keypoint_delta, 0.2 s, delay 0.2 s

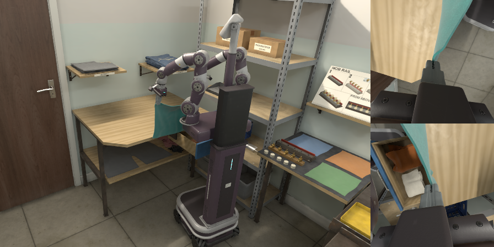R 126 669 1926, -13 98 15, -61 -20 76, 2. L -147 670 1710, -13 98 17, 61 21 -76, 3. Base. Camera 1744, 3 43 90, 100 -6 0

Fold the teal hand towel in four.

R500500500497499503503501497 L500500500497499503503501496 B500500500
